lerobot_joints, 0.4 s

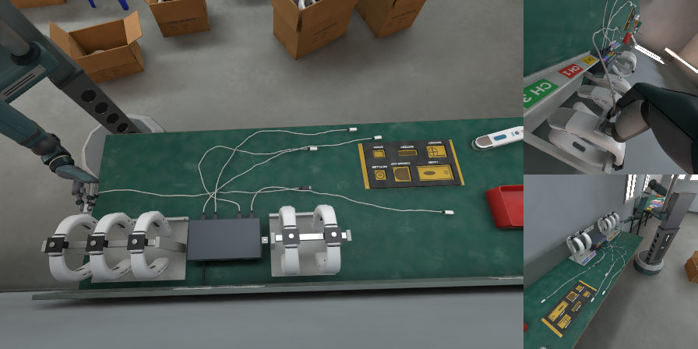R joints -84 59 113 -70 -78, 150 619 178, 66 70 -28, -72 70 5, 1, tips 16 35 123, 16 56 125, 7 45 63. Torso joints 716. Base. Camera -104 1168 989, -22 -25 -94, -67 74 -3
{"j1.pos": -84.4, "j2.pos": 58.6, "j3.pos": 112.6, "j4.pos": -70.2, "j5.pos": -77.7, "grip.pos": 1, "thumb_x.pos": 15.8, "thumb_y.pos": 35.1, "thumb_z.pos": 123.3, "index_x.pos": 16.4, "index_y.pos": 55.9, "index_z.pos": 125.1, "middle_x.pos": 6.6, "middle_y.pos": 45.3, "middle_z.pos": 62.8, "t1.pos": 716.0, "forward.pos": 0.0, "left.pos": 0.0, "turn_left.pos": 0.0}

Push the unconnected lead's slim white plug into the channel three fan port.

{"j1.pos": -84.4, "j2.pos": 58.7, "j3.pos": 112.4, "j4.pos": -70.2, "j5.pos": -77.7, "grip.pos": 0, "thumb_x.pos": 19.8, "thumb_y.pos": 64.0, "thumb_z.pos": 110.3, "index_x.pos": 22.4, "index_y.pos": 25.9, "index_z.pos": 109.2, "middle_x.pos": 6.5, "middle_y.pos": 45.9, "middle_z.pos": 62.0, "t1.pos": 716.0, "forward.pos": 0.1, "left.pos": 0.0, "turn_left.pos": 0.0}
